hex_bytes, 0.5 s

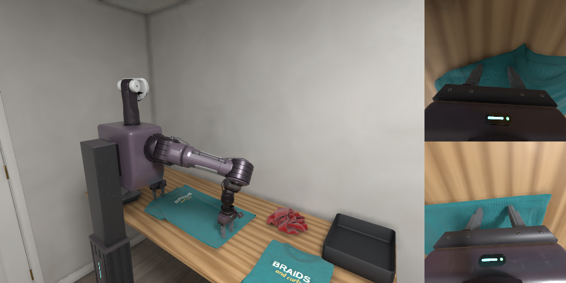R 77 755 1023, 0 100 0, -66 0 -75, 57. L -382 756 1418, -1 100 0, 66 1 75, 57. Base. Camera 779, 0 24 97, 100 0 0

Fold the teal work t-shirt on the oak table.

7FF8008388008008007C67FF7F8831800800800831800800800
